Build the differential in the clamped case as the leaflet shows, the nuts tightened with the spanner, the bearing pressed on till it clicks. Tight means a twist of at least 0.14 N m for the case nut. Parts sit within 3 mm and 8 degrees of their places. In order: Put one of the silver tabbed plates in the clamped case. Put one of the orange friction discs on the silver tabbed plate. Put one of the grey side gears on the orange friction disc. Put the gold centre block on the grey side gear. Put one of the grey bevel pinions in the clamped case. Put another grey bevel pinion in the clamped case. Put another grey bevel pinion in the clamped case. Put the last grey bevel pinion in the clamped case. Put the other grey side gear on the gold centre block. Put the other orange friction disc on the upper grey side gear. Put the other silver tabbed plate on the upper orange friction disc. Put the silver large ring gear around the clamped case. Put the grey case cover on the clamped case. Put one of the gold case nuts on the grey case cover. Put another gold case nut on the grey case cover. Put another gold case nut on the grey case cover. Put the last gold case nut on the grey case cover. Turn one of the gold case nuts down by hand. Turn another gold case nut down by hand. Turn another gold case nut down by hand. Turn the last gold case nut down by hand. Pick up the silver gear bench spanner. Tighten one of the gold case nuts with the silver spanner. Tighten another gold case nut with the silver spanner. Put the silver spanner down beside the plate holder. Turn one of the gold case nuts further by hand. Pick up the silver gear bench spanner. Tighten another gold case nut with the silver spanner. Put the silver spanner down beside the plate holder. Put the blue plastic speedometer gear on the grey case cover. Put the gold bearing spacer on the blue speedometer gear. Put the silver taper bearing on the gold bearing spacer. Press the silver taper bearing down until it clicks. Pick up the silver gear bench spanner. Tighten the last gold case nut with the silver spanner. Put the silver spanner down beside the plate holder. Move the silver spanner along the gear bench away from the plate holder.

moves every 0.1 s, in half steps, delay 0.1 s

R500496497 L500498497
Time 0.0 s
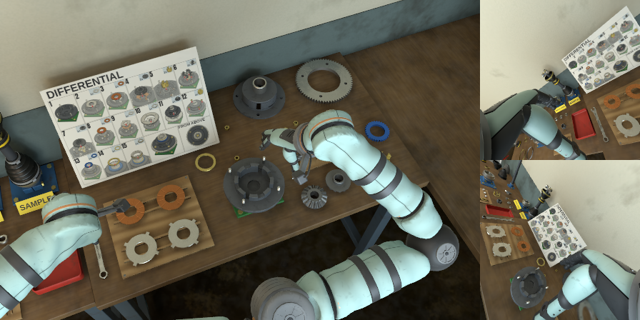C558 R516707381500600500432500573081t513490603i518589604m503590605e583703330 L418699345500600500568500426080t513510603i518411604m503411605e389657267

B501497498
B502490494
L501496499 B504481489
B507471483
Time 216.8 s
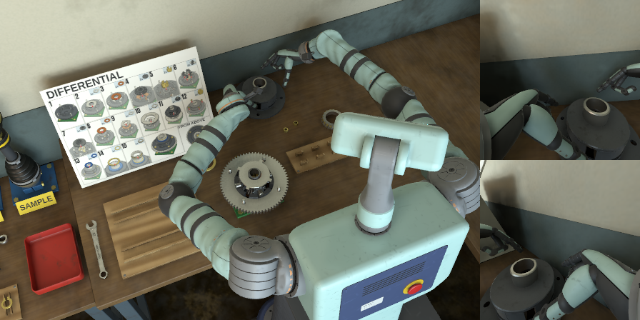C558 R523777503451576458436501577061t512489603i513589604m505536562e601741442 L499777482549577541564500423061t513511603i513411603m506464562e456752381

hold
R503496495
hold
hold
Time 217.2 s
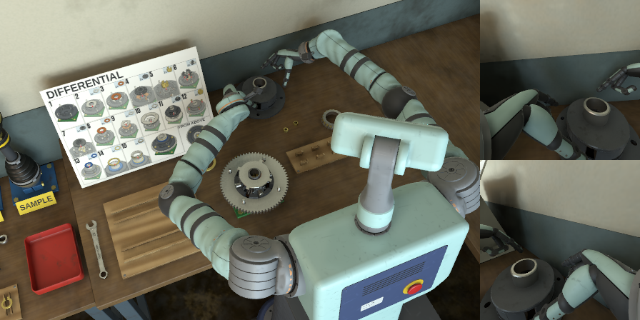C558 R523777502451576458436501577061t512489603i513589604m505536562e601741442 L499777482549577541564500423061t513511603i513411603m506464562e456752381

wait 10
R498506491 L506506500501500499500
R495514486 L511516503
R492520483503500500500 L517522507
R492520483 L518522508501500499500
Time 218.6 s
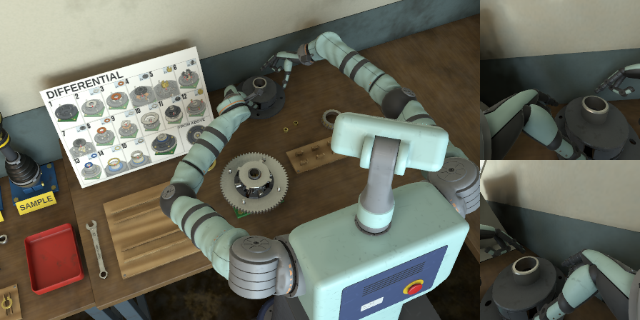C558 R522779501451576458436500577061t512489603i513589604m505536562e602743442 L500779483549577541564500423061t513511603i513411603m506464562e458754382

R492516485 L515516508
R494510487 L512510505e512500511
R496504490 L504504502
hold
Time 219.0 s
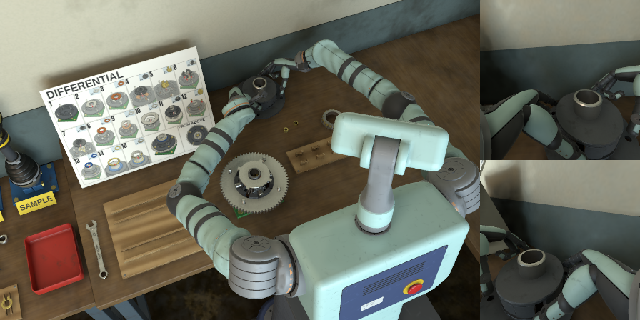C558 R520783499451577459436500577061t512489603i513589604m505536562e602745441 L503783485550576541564500423061t513511603i513411603m506464562e460755383

L500496497
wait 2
Rt500504501i500499500 Lt500499500i500504501
Rt500513502i500494502 Lt500493501i500513502
Rt500517501i500489501 Lt500488501i500517501
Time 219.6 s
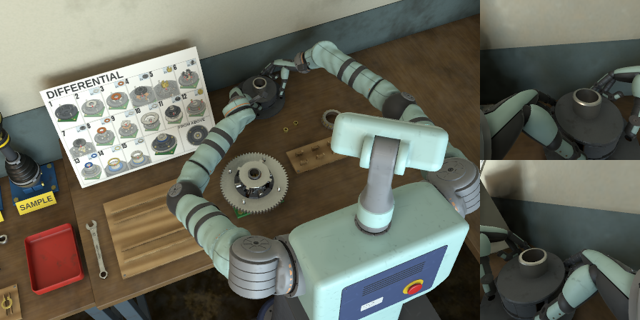C558 R520783499451577459436500577056t513494604i513587605m505536562e602745441 L503783485550576541564500423056t513509604i513416605m506464562e460755383

Rt500514501i500486501 Lt500485501i500515501
Rt500512500i500489500 Lt499487500i499507500
Rt500504500i500501500 Lt499488500i499499500
Rt501516499i501490501m500500498 Lt500492500i500510500
